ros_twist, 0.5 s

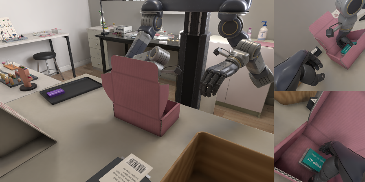R 516 -3 812, 0 0 -100, 100 -10 0, 89, tips 15 -6 125, 21 97 126, 4 99 125, -12 97 122, -27 98 106. L 437 205 914, 38 -19 -91, -80 42 -42, 15, tips 15 -32 125, 21 -62 126, 4 -62 125, -12 -63 121, -28 -65 109. Base. Camera 1107 312 1242, -76 -47 -45, -52 86 -2

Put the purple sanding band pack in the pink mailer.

right_twist: {linear: {x: 0.000, y: -0.002, z: 0.064}, angular: {x: 0.00, y: 0.00, z: 0.00}}
right_gripper: {position: 0.091}
right_thumb: {thumb_x: 0.000, thumb_y: 0.000, thumb_z: 0.000}
right_index: {index_x: 0.000, index_y: 0.000, index_z: 0.000}
right_middle: {middle_x: 0.000, middle_y: 0.000, middle_z: 0.000}
right_ring: {ring_x: 0.000, ring_y: 0.000, ring_z: 0.000}
right_little: {little_x: 0.000, little_y: 0.000, little_z: 0.000}
left_twist: {linear: {x: 0.000, y: 0.000, z: 0.000}, angular: {x: 0.00, y: 0.00, z: 0.00}}
left_gripper: {position: 0.015}
left_thumb: {thumb_x: 0.000, thumb_y: 0.000, thumb_z: 0.000}
left_index: {index_x: 0.000, index_y: 0.000, index_z: 0.000}
left_middle: {middle_x: 0.000, middle_y: 0.000, middle_z: 0.000}
left_ring: {ring_x: 0.000, ring_y: 0.000, ring_z: 0.000}
left_little: {little_x: 0.000, little_y: 0.000, little_z: 0.000}
cmd_vel: {linear: {x: 0.000, y: 0.000}, angular: {z: 0.000}}
